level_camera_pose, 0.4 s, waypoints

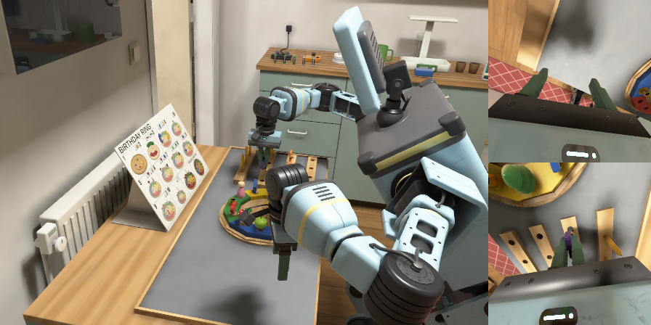R 92 683 1353, 0 100 0, -98 0 21, 9. L 102 631 754, 0 100 -1, -5 1 100, 80. Base. Camera 781, 1 45 89, 100 -3 0
R523671588500600500402500521009 L525658438500600499495501600080 B500500500

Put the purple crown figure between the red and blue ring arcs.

R529655566500600500402500521000
